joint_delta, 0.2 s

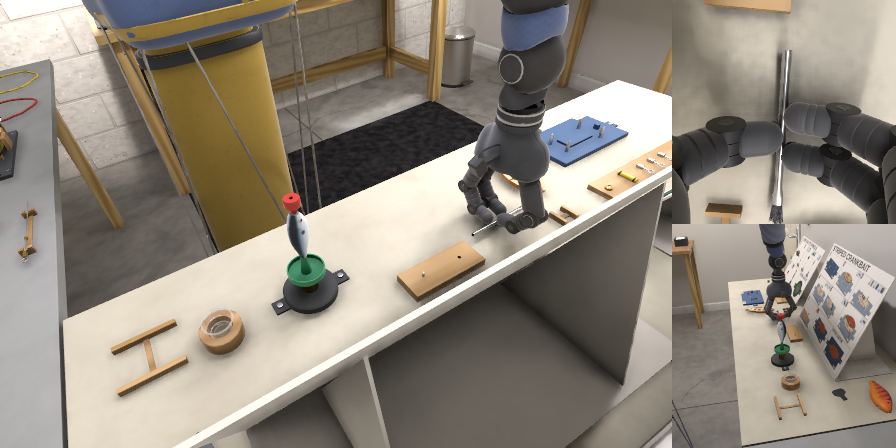R joints 94 -9 -123 81 -57 8 0, 700 245 15, 1 0 -100, -100 -4 -1, 0, tips 0 -13 159, 15 9 160, -15 9 160. Torso joints 831. Base. Camera 1037 -197 484, -68 30 -66, 48 87 -10

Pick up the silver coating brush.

R510508512514486498527500t500503498i500497499m500497499 B500500500
